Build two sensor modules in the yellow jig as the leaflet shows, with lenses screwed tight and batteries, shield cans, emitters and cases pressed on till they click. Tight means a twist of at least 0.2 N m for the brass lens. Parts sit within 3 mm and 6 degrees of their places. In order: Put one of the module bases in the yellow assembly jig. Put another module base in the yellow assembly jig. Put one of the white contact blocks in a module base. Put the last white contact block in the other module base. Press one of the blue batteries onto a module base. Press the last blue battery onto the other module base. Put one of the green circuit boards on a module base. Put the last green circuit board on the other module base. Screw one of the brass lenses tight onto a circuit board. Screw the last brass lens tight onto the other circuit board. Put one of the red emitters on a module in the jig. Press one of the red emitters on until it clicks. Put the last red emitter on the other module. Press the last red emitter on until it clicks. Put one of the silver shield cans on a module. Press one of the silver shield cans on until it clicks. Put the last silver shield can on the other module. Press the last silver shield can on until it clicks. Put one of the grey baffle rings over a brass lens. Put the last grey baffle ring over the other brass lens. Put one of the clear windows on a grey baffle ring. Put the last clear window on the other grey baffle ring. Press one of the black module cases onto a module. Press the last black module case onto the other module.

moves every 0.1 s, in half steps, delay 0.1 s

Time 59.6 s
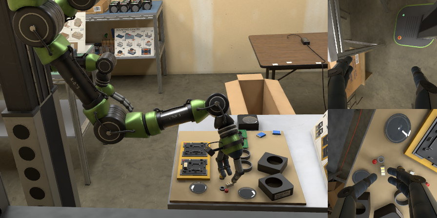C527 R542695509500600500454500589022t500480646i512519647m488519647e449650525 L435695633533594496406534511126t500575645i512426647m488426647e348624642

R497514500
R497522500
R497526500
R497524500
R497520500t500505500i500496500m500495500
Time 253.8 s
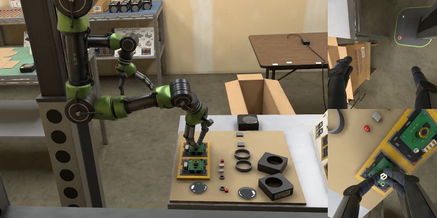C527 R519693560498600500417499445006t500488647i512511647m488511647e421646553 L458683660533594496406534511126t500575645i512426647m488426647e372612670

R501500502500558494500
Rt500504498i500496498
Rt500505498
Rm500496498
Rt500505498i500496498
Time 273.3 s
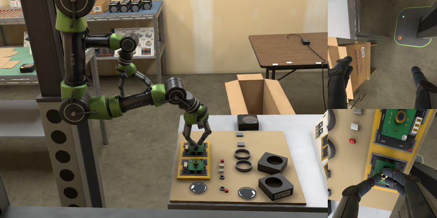C527 R520693560501600500403501475003t500490644i512509645m488512647e416645551 L458683660534594496406534511126t500575645i512426647m488426647e372612670

R495498504498422501500t500499500i500501500m500501500
R495496504498408501500t500498500i500502500m500502500
R493492504500406500500t500497500i500504500m500504500
R491490505502412499500t500496500i500505500m500505500
R493492504502432499500
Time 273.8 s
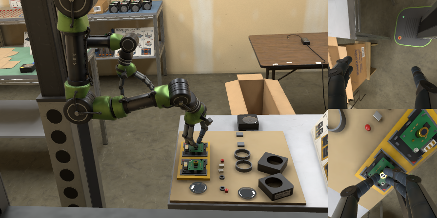C527 R518693561500600500432500427011t500486644i512512645m488515647e421646553 L458683660533594496406534511126t500575645i512426647m488426647e372612670

R496494501502456499500t500502501i500498501m500495500
R497496500500478500500t500502501i500498501m500495500
R500498500t500503501m500495500
Rt500504501i500496501m500494500
Rt500504500i500496500m500495500
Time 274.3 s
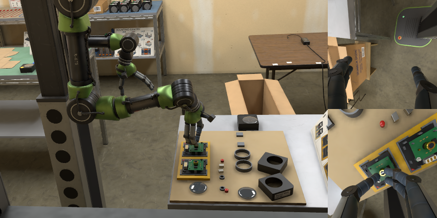C527 R518692561501600500448500415008t500487645i512512646m488512647e423646553 L458683660533594496406534511126t500575645i512426647m488426647e372612670

Rt500505500i500495500m500495500
Rt500506500i500494500m500495500
hold
Rt500512493i500489494m500490495
R500506500t500523484i500478488m500481489
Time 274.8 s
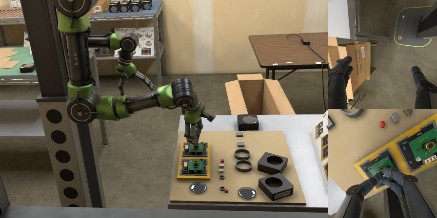C527 R518692561501600500448500415000t500494646i512510648m488504646e423646553 L458683660534594496406534511126t500575645i512426647m488426647e372612670

R500510500t500531475i500470481m500475483
R500514500i500470482
R500518500m500481487
R499522498m500483489
R499528498t500530478
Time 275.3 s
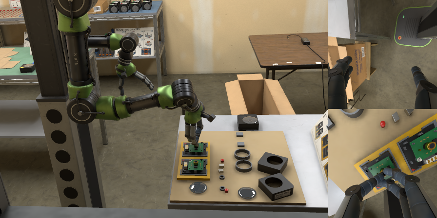C527 R518692561501600499448500415000t500495643i512511647m488497642e423646553 L458683660534594496407534511126t500575645i512426647m488426647e372611670

R499530498
hold
R497530497
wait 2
R497530497503506503500
R497530497503514503500
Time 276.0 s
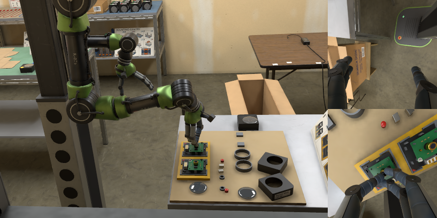C527 R518692561502600499447500415000t500496643i512512646m488497642e423646553 L458683660534594496407534511126t500575645i512426647m488426647e372612670

R499530498503520503500
R499530498503522503500
hold
R497530497503510503500
hold
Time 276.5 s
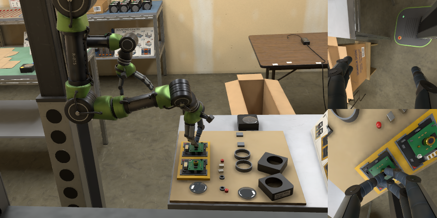C527 R518693561503600499438501421000t500496643i512512646m488497642e421646553 L458683660534594496407534511126t500575645i512426647m488426647e372612670

hold
hold
R497530497502510506500
R499530498502516506500
R499530498503522503500
R497530500503522503500
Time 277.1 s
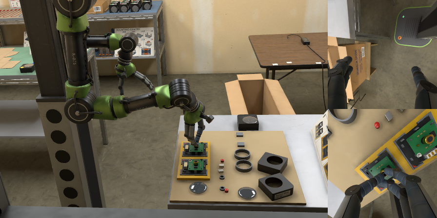C527 R519693561502600499434500425000t500496643i512512646m488497642e421646553 L458683660534594496407534511126t500575645i512426647m488426647e372612670

R497528500503518503500
hold
hold
hold
hold
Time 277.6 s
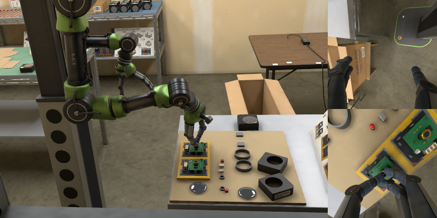C527 R519693561502600499428501431000t500496642i512512646m488497642e420646552 L458683660534594496407534511126t500575645i512426647m488426647e372612670

R494528500503508503500
R496528501503514503500
R496528501503520503500
R497528500503522503500
R496528501503518503500
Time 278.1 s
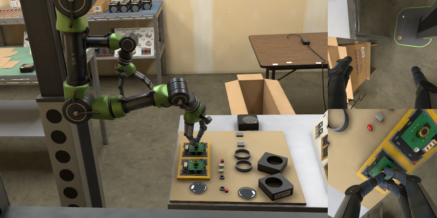C527 R519693561502600499424501436000t500496642i512512646m488497642e419646552 L458683660534594496407534511126t500575645i512426647m488426647e372612670

hold
hold
hold
hold
R496528501504510505500
R496528501504516505500
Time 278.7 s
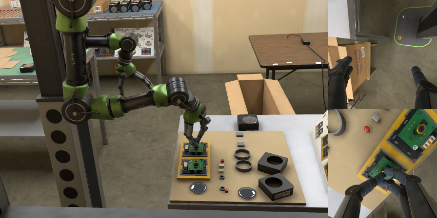C527 R519693561502600498420501440000t500496642i512512646m488497642e419645552 L458683660534594496407534511126t500575645i512426647m488426647e372612670

R496528501504522502500
R496528501504522502500
R494528502504518502500
hold
hold
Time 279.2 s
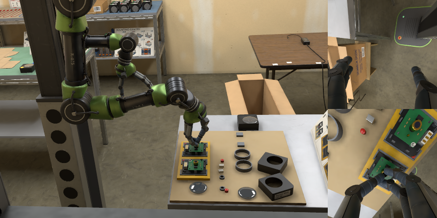C527 R519693561502600499414501449000t500496642i512512646m488497642e418645552 L458683660534594496407534511126t500575645i512426647m488426647e372612670

hold
hold
R495528504503508503500
R495528504503516503500
R495528504503522503500
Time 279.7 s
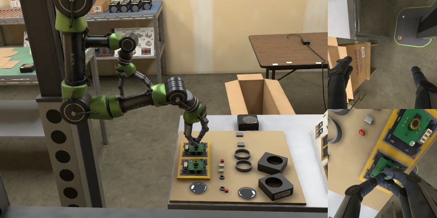C527 R519693561502600499411502454000t500496642i512512646m488497642e417645552 L458683660534594496407534511126t500575645i512426647m488426647e372612670

R495528504504522505500
R495528504504518505500
hold
hold
R494528505503502503500
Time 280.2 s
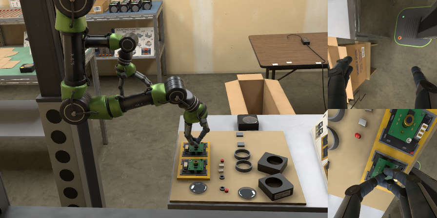C527 R520693561502600499407501463000t500496642i512511646m488497642e417645551 L458683660534594496407534511126t500575645i512426647m488426647e372612670

hold
hold
R494528505503508503500
R494528505503516503500
R494528505503522503500
R494528505504522502500
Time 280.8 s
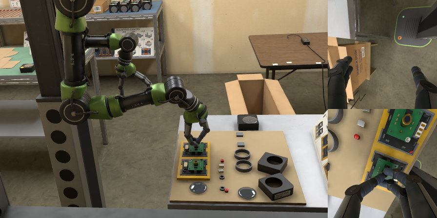C527 R520693561502600498406501467000t500496642i512511646m488497642e417645551 L458683660534594496407534511126t500575645i512426647m488426647e372612670

R495528507504518502500
hold
hold
R495528507504502505500
hold
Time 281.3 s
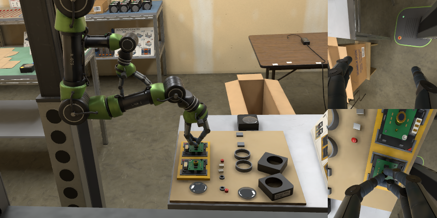C527 R520693561503600498403502475000t500497642i512511645m488497642e416645551 L458683660534594496407534511126t500575645i512426647m488426647e372612670

hold
hold
R497514503501500502500t500526482i500471486m500485490
R498502501500500500500t500523485i500473488m500487492
R500500500t500515491i500481492m500494496
R500500500502500499500t500499499i500496498m500509502
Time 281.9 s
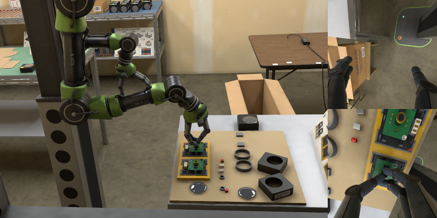C527 R520693561502600498403501475000t500496642i512510646m488498642e416645551 L458683660534594496406534511126t500575645i512426647m488426647e372612670

Rt500486503i500507500m500519504
R501500502t500485504i500509501m500518504
Rt500487503i500510501m500516504
Ri500506501m500510502
Rt500498500i500501500m500504500
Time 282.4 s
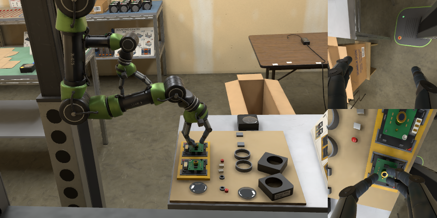C527 R520692561502600499403502475018t500482645i512518647m488516646e416645551 L458683660533594496406534511126t500575645i512426647m488426647e372612670

Rm500501500
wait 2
R500500500
R500498500
R500496500500494500500
R500494500500488500500
R497492500500474500500
R497492500500460500500t500499500i500501500m500501500
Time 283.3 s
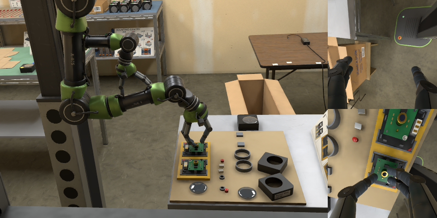C527 R520692561502600499404502473020t500481645i512519647m488518646e416645551 L458683660533594496406534511126t500575645i512426647m488426647e372612670

R496492498500444500500
R496492498500432500500
R496494498500424503500
R494494500500420503500
R496494501500420503500
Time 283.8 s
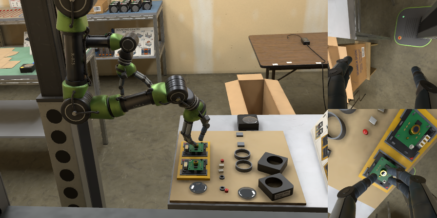C527 R519690560502600499423501436022t500480645i512519647m488519647e420646553 L458683660534594496406534511126t500575645i512426647m488426647e372612670

R497494500501420502500
R497496500501428502500
R496498498501438502500
R497500500501454502500
R497502500500470500500
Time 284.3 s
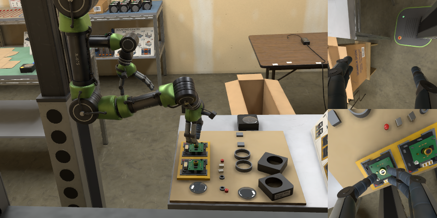C527 R518690560501600500463500407022t500480645i512519647m488519647e427646553 L458683660533594496406534511126t500575645i512426647m488426647e372612670

R499502498498484501500
R500502500498492501500
R500500500
R500500500500498500500
hold
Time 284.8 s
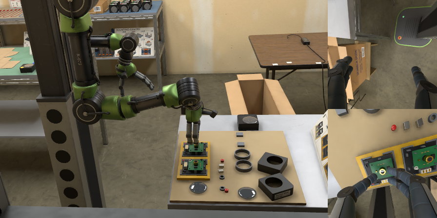C527 R518690560501600500473500404022t500480645i512519647m488519647e428646552 L458683660533594496406534511126t500575645i512426647m488426647e372612670

hold
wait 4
R497502503501512502500t500502500i500498500m500498500
R497506503501522502500t500507498i500494499m500495499
R495510504501526502500t500503499i500497499m500498499
R497510503500524500500t500499500i500501500m500501500
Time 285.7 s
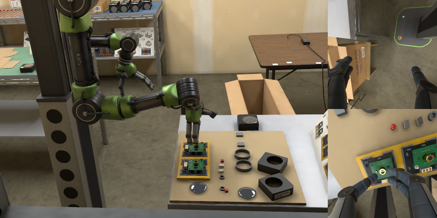C527 R518690561500600500469500405018t500482645i512518646m488517646e427646553 L458683660533594496406534511126t500575645i512426647m488426647e372612670

R496508501i500502501
R497506500t500502501i500497501m500497501
Rt500503501
R500502500500502500500t500504501i500495500
Rt500504500i500494500m500495500
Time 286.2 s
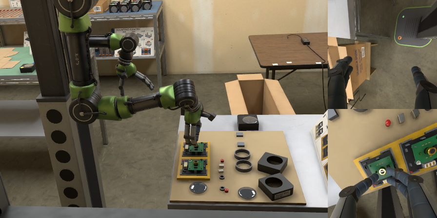C527 R517692561500600500459500409014t500484645i512515647m488515647e425646553 L458683660533594496406534511126t500575645i512426647m488426647e372612670

Rt500505500i500494500m500495500
Rt500505500i500494500m500494500
Rt500505500i500499500m500494500
Rt500505500i500500499m500494500
Rt500507497i500492497m500495498
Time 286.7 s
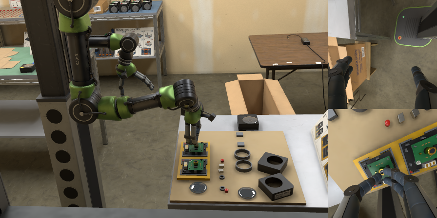C527 R517692561500600500458500409000t500491646i512510648m488507647e425646553 L458683660533594496406534511126t500575645i512426647m488426647e372612670

R500504500t500516491i500483493m500488493
R500508500t500524485i500476489m500482489
R500514500t500527482i500473487m500481489
R500518500t500530480i500471485m500482490
R500524500t500532477i500468483m500482489
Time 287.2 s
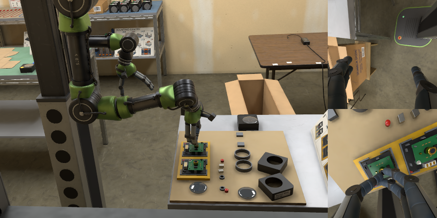C527 R517692561500600500458500409000t500493645i512510647m488498643e425646553 L458683660534594496406534511126t500575645i512426647m488426647e372612670

R500528500t500533476i500467482m500482489
R500530500
R500532500m500483489
hold
hold
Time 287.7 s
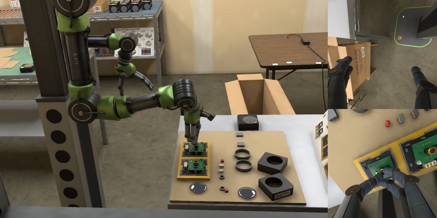C527 R517692561502600499458500409000t500494644i512510647m488496642e425646553 L458683660534594496407534511126t500575645i512426647m488426647e372611670

R499532498
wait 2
R499532498501506504500
R500532500503514503500
R500532500503520503500
R500532500504522505500
hold
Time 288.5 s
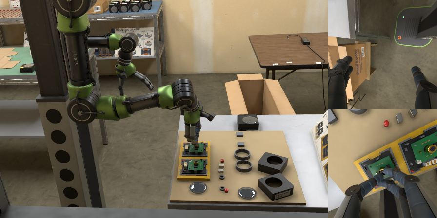C527 R517692561502600499452500412000t500494644i512511647m488496642e423646553 L458683660534594496407534511126t500575645i512426647m488426647e372612670

hold
R499532498
hold
hold
R499516498501502502500t500529480i500470485m500487491
R498504501501500502500t500514491i500484493m500500498
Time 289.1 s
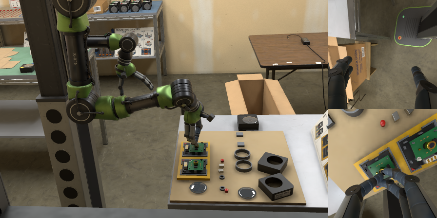C527 R517692561501600499448500414000t500494644i512511647m488496642e423646553 L458683660534594496407534511126t500575645i512426647m488426647e372612670

R498500501t500494499i500501498m500516503
R498500501501500502500t500487501i500508500m500521504
Rt500485502i500509500
R498496501t500490502i500510501
R498488501t500497501i500503501
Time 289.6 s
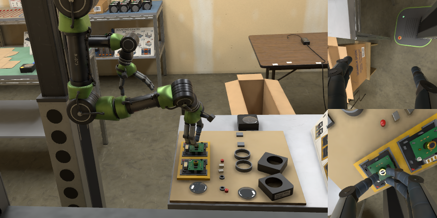C527 R517692561501600499448500414017t500482645i512517646m488515646e422646553 L459683660533594496406534511126t500575645i512426647m488426647e372612670

R500482500
R502478499
R502478499i500499500
hold
R500490500
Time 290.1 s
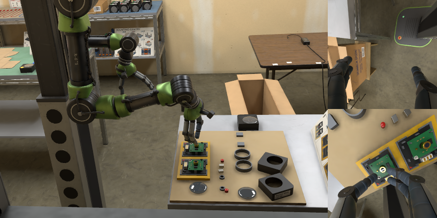C527 R517689561501600500448500414020t500481646i512519647m488518646e423646553 L458683660533594496406534511126t500575645i512426647m488426647e372612670

hold
hold
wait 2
Rt500497501i500502501m500503502
Rt500484504i500515504m500516505
Rt500465504i500534504m500536504
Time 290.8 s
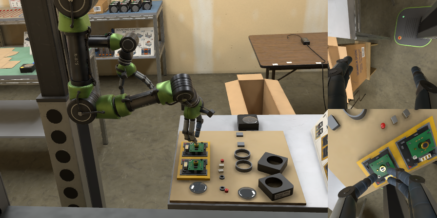C527 R517688561501600500448500414023t500479646i512520647m488520647e423646553 L458683660533594496406534511126t500575645i512426647m488426647e372612670

Rt500454500i500544500m500546500
Rt500459496i500542496m500540496
Rm500525495
hold
hold
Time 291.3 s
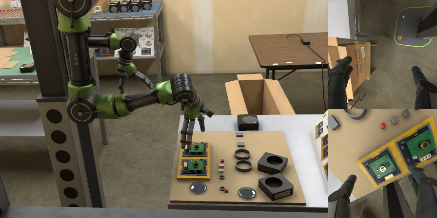C527 R517688561501600500448500414126t500427646i512572648m488571648e423646553 L458683660533594496406534511126t500575645i512426647m488426647e372612670

Ri500501499
R500502497500496500500t500508500i500492500m500492500
R503502492500490500500t500512500i500488500m500489500
R506504482500478500500i500489499m500489499
R511504470500462500500t500510499i500490499m500490499
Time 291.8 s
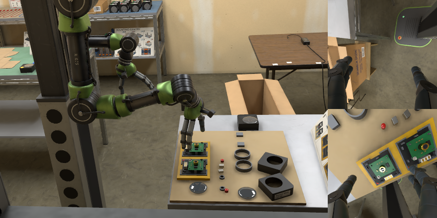C527 R518688561501600500451500413113t500434646i512564647m488564647e424646553 L458683660533594496406534511126t500575645i512426647m488426647e372612670

R515506459500448500500t500510499i500490499m500489499
R520506449500438500500t500511500i500488500m500488500
R520508443499434496500t500512500i500487500m500487500
R520504441498434488500t500512497i500487496m500487495
R519500439493440477500t500511494i500488491m500488491
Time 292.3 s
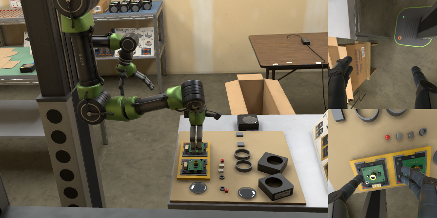C527 R521689552502600500485500401080t500450646i512547646m488547646e432646552 L458683660533594496406534511126t500575645i512426647m488426647e372612670

R518494438489446465500t500513487i500486485m500487485
R516488436482452457500t500513486i500489488m500489488
R515482437477452454500t500511490i500489493m500489493
R516476442470452455500t500511495i500490498m500490498
R516474447465452459500t500509498i500488499m500488499
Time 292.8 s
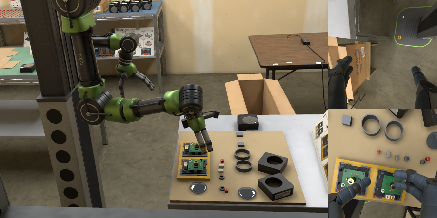C527 R525687539528596495520489403041t500469630i512528631m488528631e433646552 L458683660533594496406534511126t500575645i512426647m488426647e372612670

R514476451460450466500t500513500i500488500m500488500
R514478454457450471500t500503499i500499499m500499499
R512480458454448476500t500506497i500496498m500496498
R512484461453446482500t500505500i500496500m500497500
R511488464453444488500t500506498i500495499m500495499
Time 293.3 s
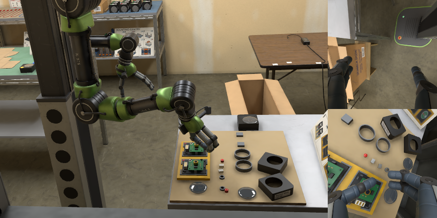C527 R528683530551584484545458422020t500481628i512518630m488518629e429646553 L458683660533594496406534511126t500575645i512426647m488426647e372612670

R511490464452444493500t500508496i500493497m500493498
R511494467453444498500t500500501i500499500m500500501
R511496467454444502500t500503499i500497499m500497499
R511498470454444508500t500498503i500502502m500502502
R510498468454444511500m500501501
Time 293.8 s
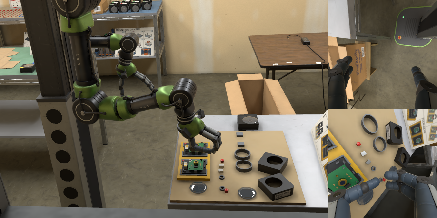C527 R531681523561577481567437461008t500487627i512512629m488513629e429646553 L458683660533594496406534511126t500575645i512426647m488426647e372612670

R510500468455442515500t500498502
R511502467457442518500
R513502466461442522500
R514504464462444527500
R514508464466446531500
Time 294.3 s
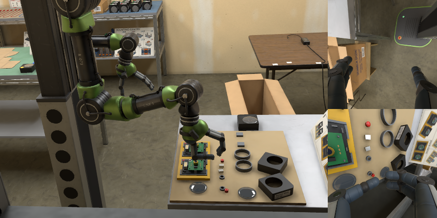C527 R533681516560578483580440509011t500485629i512514630m488514630e433646552 L458683660533594496406534511126t500575645i512426647m488426647e372612670

R516514463469446537500
R516522460475448542500
R519530458483452548500
R519538455491458555500
R521548453501466560500
